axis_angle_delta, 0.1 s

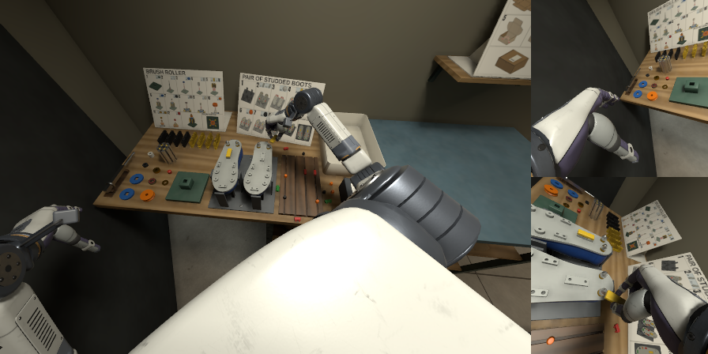R 525 -441 161, 2 -1 -100, 94 33 2, 5, tips 15 33 124, 15 60 125, 7 45 63, -10 42 56, -22 42 51. L 496 197 253, 18 -9 -98, -98 -8 -18, 96, tips 15 12 123, 21 -106 124, 4 -106 125, -13 -107 122, -28 -104 102. Base. Head -40 54. Camera 105 -47 672, 45 -37 -81, -64 -77 0

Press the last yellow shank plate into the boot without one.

right position: -1.2 6.2 1.2; rotation: 0.06 -0.03 1.00 18.2; gripper: 0.0; thumb: 0.1 1.4 -0.4; index: 0.2 -1.3 -0.4; middle: 0.0 0.0 0.0; ring: 0.0 0.0 0.0; little: 0.0 0.0 0.0
left position: 0.0 0.0 0.0
